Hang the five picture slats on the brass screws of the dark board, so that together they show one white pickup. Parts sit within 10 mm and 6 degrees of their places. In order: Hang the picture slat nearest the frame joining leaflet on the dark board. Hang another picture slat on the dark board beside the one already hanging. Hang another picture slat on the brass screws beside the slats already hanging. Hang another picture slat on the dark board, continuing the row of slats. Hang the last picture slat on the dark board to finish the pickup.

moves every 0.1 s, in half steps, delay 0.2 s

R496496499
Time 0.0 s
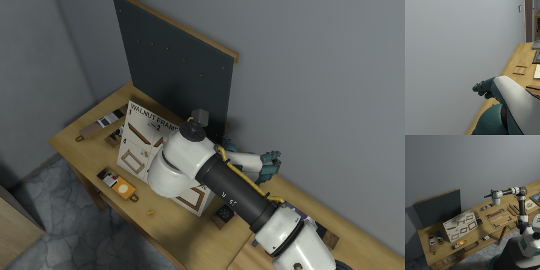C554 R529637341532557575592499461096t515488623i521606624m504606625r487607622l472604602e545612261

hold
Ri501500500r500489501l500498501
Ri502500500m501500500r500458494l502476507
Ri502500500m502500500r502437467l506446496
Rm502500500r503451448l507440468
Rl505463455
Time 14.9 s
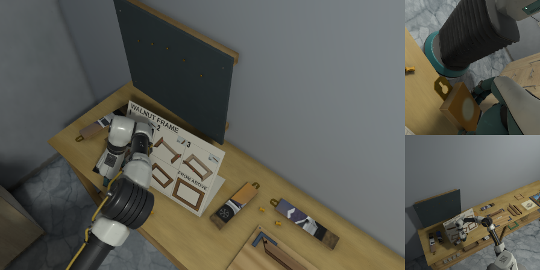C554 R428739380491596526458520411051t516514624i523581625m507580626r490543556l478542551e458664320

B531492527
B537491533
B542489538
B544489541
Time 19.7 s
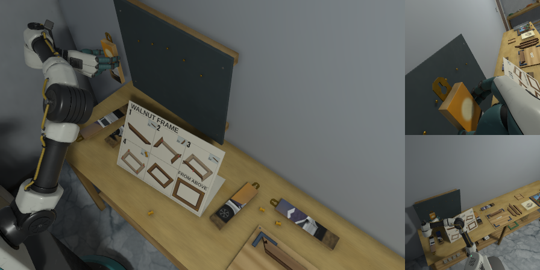C554 R423671458560541569577496436051t516514624i523581626m507579626r490543556l478542551e416643377

R489502570510470516500
R483512590509462523500
R482536586504466526500
R486568565495478526500
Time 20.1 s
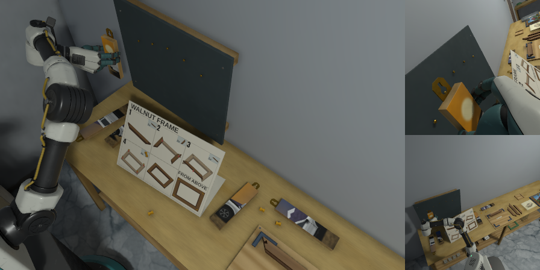C554 R422671466549542576583503444051t516514624i523581626m506579626r490543556l478542551e416643378

R495594532484496520500
R506606499476514511500
R520602471474526502500
R535592455473536490500
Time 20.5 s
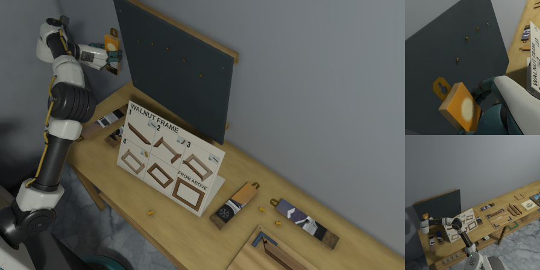C554 R419684480530551581589516457051t516514624i523581626m506579626r490543556l478542551e416648384

R548560465485534479500
R556516492501528467500
R552478515515514466500
R537458527518504471500
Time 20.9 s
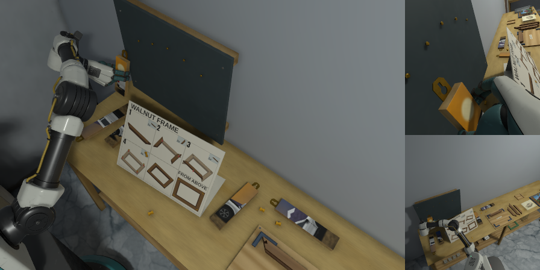C554 R426703474549560563578503437051t516514624i523581626m506579626r490543556l478542551e413656391

R519462522515498482500
R506476511
hold
hold
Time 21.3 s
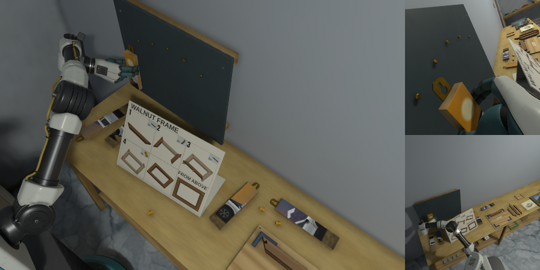C554 R434698479562543565574495433051t516514624i523581626m506579626r490543556l478542551e410658394

hold
R506494517
R512494538498498502500
R517494541
R517494529
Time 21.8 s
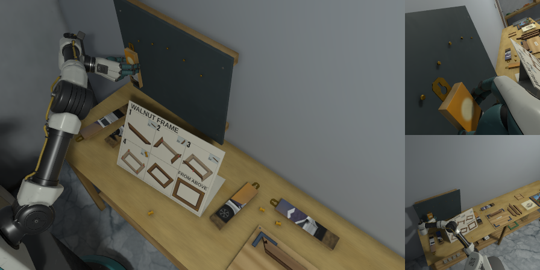C554 R435697481562542566574495433051t516514624i523581626m506579626r490543556l478542551e409658395

R516494517
R515494511
R512494510
R510494510
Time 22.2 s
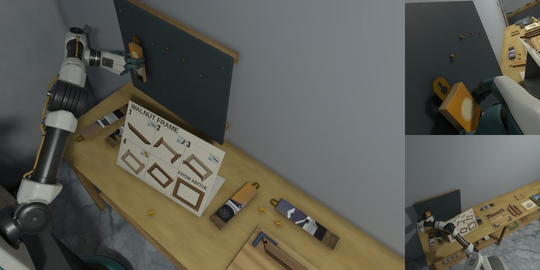C554 R438697488562543566575495434051t516514624i523581626m506579626r490543556l478542551e404662399

R507496505
hold
hold
hold
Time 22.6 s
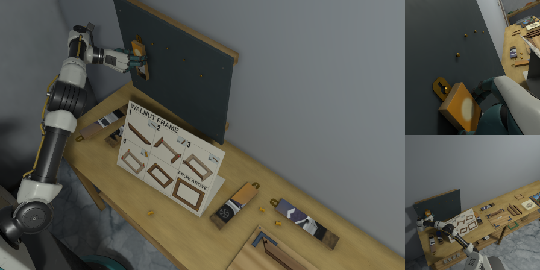C554 R440697491562543566575495434051t516514624i523581626m506579626r490543556l478542551e403664400

hold
hold
R499498494
R499500494
R499504494
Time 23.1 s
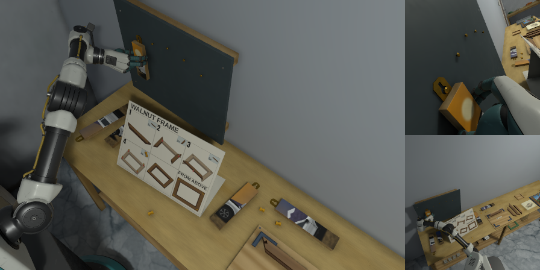C554 R440697491561543566575495434051t516514624i523581626m506579626r490543556l478542551e403664400

R499506494
R499508494
R499508496
R499508496
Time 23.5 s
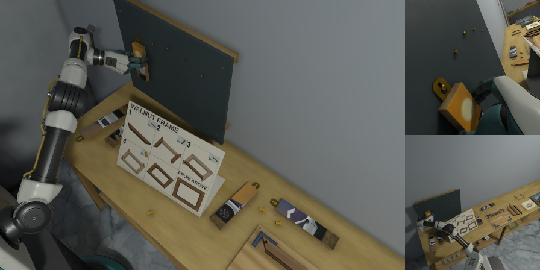C554 R440699491561543566575495434051t516514624i523581626m506579626r490543556l478542551e403664400

R499506496
hold
hold
Rt500516498i499496499m500489497
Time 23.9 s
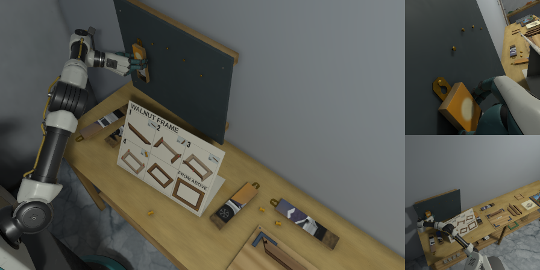C554 R440701491562543566575495434051t516514624i523581626m506579626r490543556l478542551e403665401

R501498496t500505500i500499500m500496499
Rt500499500i500501500m500501500
Rt500497500i500503500m500503500
Rt499496500i500505500m500505500
Rt499495500i500505500m500506500r500498504l501498502
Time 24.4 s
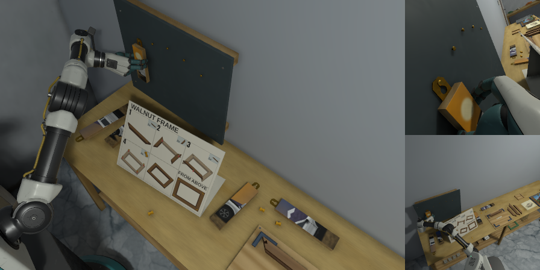C554 R440701491561543566575495434053t517513625i523581626m507580626r490543556l478542551e403665401

Rt499497500i501502500m500504500l501497503
Rm500501500r500498507l500499504
R498494492r500500504l500499503
R488496482r500500504
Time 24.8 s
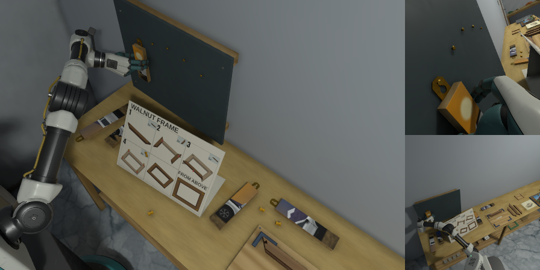C554 R440701491561543566575495434063t516508625i523586626m507586626r490542558l479540552e403665401

R477494468l500500502
R459488452500500502500r500500502l501500502
R446478440501498504500r500500502
R433454437500494510500l501500502
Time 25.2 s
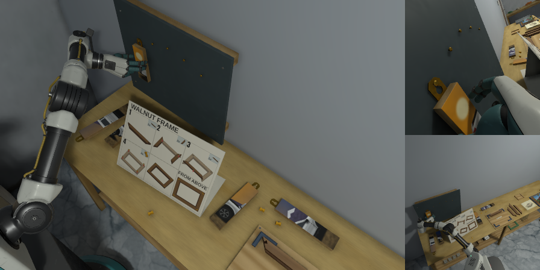C554 R438701488561543566575495434064t515508625i524586626m507586626r490541564l478539556e404663399

R429430440500490516500r500499501
R435414437498488519500
R446410430494486518500l500500501
R464414420486480519500
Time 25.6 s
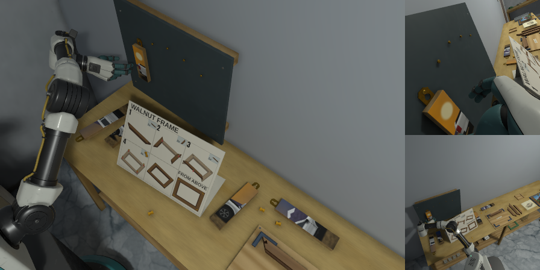C554 R425693477556547568577500437064t515508625i524586626m507586626r490541566l479539559e408653391

R479424414478474521500
R497454431469470519500
R510486453465468516500
R512514479466472512500
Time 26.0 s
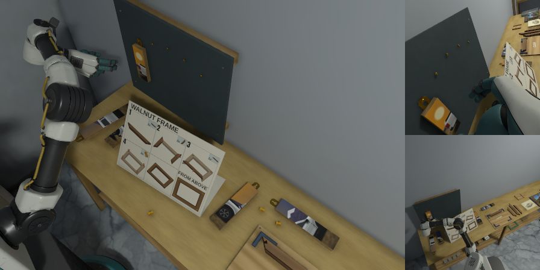C554 R416678462540559570585506447064t515508625i524586626m507586626r490540566l479539560e418643377

R511522494471480508500
R504514499482490504500
R502502498494496501500
hold
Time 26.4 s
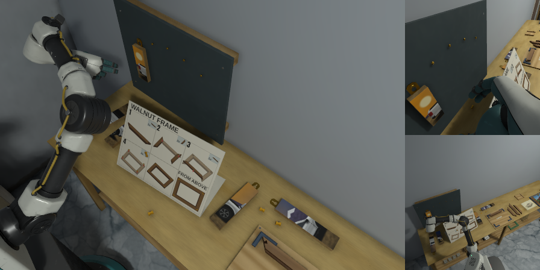C554 R418679456521577560593504463064t515508625i524586626m507586626r490540566l479539560e428647372

hold
hold
R500496498
hold
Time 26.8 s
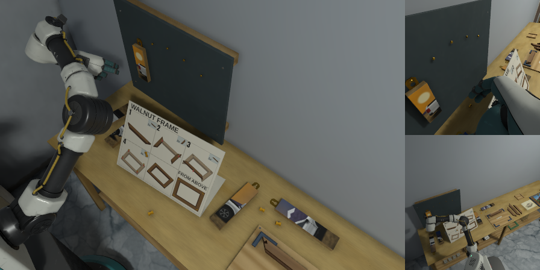C554 R418680456519579558594503465064t515508625i524586626m507586626r490540566l479539560e429647372

B498498493
B494494481
B490489468
B486485456
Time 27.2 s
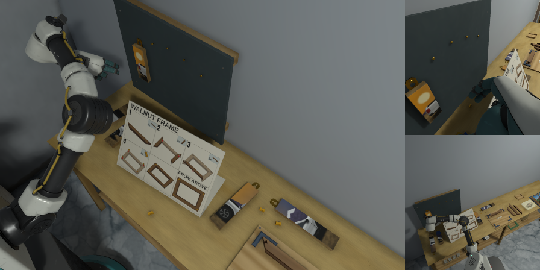C554 R419680456520579558593503464064t515508625i524586626m507586626r490540566l479539560e430647372

B483482444
B480480435
B478478429
B476477425
